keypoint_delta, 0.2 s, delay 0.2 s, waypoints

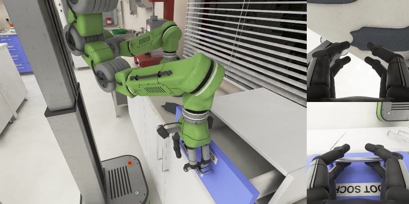R 93 381 307, 1 100 0, -31 0 95, 29, tips 18 -23 146, 18 22 146, -18 22 146, -18 -23 147. L 68 362 717, 0 100 0, 80 0 -60, 32, tips 18 24 147, 18 -24 146, -18 -24 146, -18 24 146. Base. Camera 1367, -1 52 85, 100 2 0

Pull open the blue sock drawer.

R464501487496499504499499496t500500500i500500500m500500500r500501500 L501500500503500498496500503t500500500i500500500m500500500r500500500 B501500500
